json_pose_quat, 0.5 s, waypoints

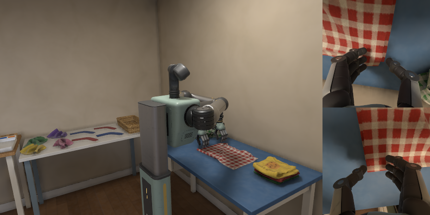R 436 176 895, 5 -9 -99, -3 -100 9, 45, tips 0 -32 145, 23 30 146, 0 30 146, -23 30 147. L 642 173 895, 2 -8 -100, 2 100 -8, 46, tips 0 33 145, 23 -31 147, 0 -31 147, -23 -31 147. Base. Camera -678 -1049 1559, 51 84 -21, 85 -53 -5
{"right": {"position": [0.436, 0.176, 0.895], "rotation": [0.046, 0.998, -0.013, 0.028], "gripper": 0.045, "thumb": [0.000, -0.032, 0.145], "index": [0.023, 0.030, 0.146], "middle": [0.000, 0.030, 0.146], "ring": [-0.023, 0.030, 0.147]}, "left": {"position": [0.642, 0.173, 0.895], "rotation": [0.010, 0.011, 0.999, -0.038], "gripper": 0.046, "thumb": [0.000, 0.033, 0.145], "index": [0.023, -0.031, 0.147], "middle": [0.000, -0.031, 0.147], "ring": [-0.023, -0.031, 0.147]}, "base": [0.000, 0.000, 0.000]}

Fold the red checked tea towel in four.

{"right": {"position": [0.436, 0.174, 0.862], "rotation": [0.048, 0.998, -0.011, 0.028]}, "left": {"position": [0.643, 0.170, 0.862], "rotation": [0.003, 0.005, 0.999, -0.041], "thumb": [0.000, 0.032, 0.145], "middle": [0.000, -0.031, 0.146]}}
